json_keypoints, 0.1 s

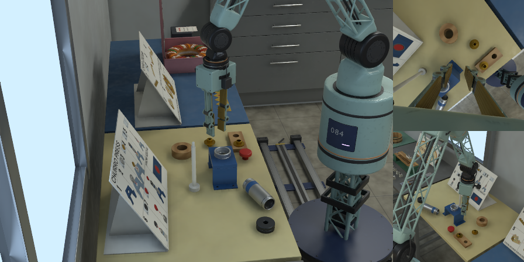R 595 -280 985, 1 1 -100, -99 14 -1, 44. Base. Camera 2008 785 1993, -67 -55 -50, -63 78 -2
{"arm": {"points": [594.0, -281.2, 1105.1, 626.9, -283.9, 985.5, 563.8, -275.1, 984.9]}, "base": [0.0, 0.0, 0.000]}

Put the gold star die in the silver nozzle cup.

{"arm": {"points": [555.9, -325.2, 1091.2, 587.5, -332.9, 971.4, 525.9, -317.1, 971.0]}, "base": [0.1, 0.1, 0.000]}
